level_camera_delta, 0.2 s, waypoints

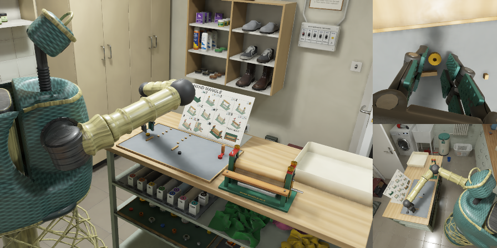R -194 845 1789, 1 100 0, 83 -1 56, 34. Base. Camera 908, 2 41 91, 100 -4 0

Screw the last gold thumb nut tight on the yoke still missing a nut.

R500531500499501500500 B500500500
